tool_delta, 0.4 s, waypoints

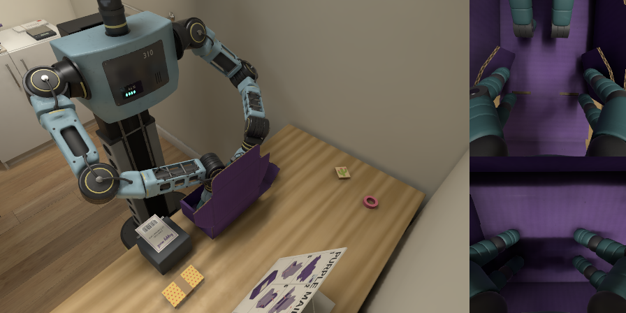R -67 858 598, 0 100 0, 68 0 73, 58, tips 19 -38 120, 19 36 120, -19 38 120, -19 -38 120. L 15 820 697, -25 93 -28, -75 0 67, 88, tips 18 51 132, 19 -53 133, -19 -50 133, -19 49 133. Base. Camera 865, 0 70 71, 100 0 0

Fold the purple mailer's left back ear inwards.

R502500510500501500502t500500501i500503502m500503500r500501501 L474498489500501500433t500471497i500542494m500542492r500458492 B501500500
